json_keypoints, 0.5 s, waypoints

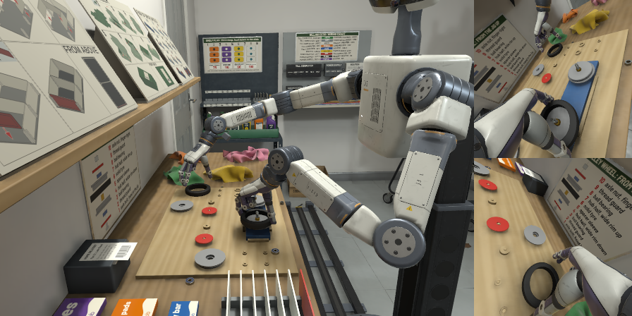R 678 -253 66, -1 1 -100, 81 58 0, 96, tips 16 -11 123, 23 106 124, 6 102 126, -10 40 66, -21 39 59. L 475 65 65, -1 -1 -100, -77 64 0, 96, tips 15 9 124, 23 -103 125, 7 -101 125, -10 -43 56, -22 -42 51. Base. Camera 550 966 522, -2 -96 -29, -100 3 -2
{"right": {"points": [679.0, -254.2, 186.3, 631.0, -287.1, 66.4, 725.4, -219.6, 66.2], "thumb": [15.7, -11.4, 123.3], "index": [23.0, 105.8, 124.3], "middle": [6.0, 102.3, 125.6], "ring": [-10.0, 40.4, 65.9], "little": [-21.1, 39.1, 59.2]}, "left": {"points": [475.6, 66.0, 185.1, 429.9, 102.1, 65.2, 519.2, 28.1, 65.0], "thumb": [15.2, 9.5, 123.9], "index": [23.5, -102.7, 125.3], "middle": [6.6, -100.7, 125.5], "ring": [-10.0, -43.1, 55.8], "little": [-21.8, -41.6, 50.6]}, "base": [0.0, 0.0, 0.000]}

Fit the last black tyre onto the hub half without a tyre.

{"right": {"points": [679.2, -254.5, 171.7, 631.8, -288.3, 51.9, 726.1, -220.8, 51.6], "thumb": [14.8, -12.2, 123.3], "index": [23.3, 105.8, 124.7], "middle": [6.2, 105.8, 125.2], "ring": [-10.0, 40.4, 65.1], "little": [-20.8, 39.0, 59.2]}, "left": {"points": [475.6, 66.0, 183.1, 435.7, 97.3, 63.2, 513.3, 33.0, 63.0], "thumb": [14.9, -2.4, 126.8], "index": [23.1, -96.2, 127.3], "middle": [5.5, -94.7, 126.5], "ring": [-10.1, -43.3, 55.7], "little": [-21.3, -41.2, 51.0]}, "base": [0.0, -0.1, 0.000]}
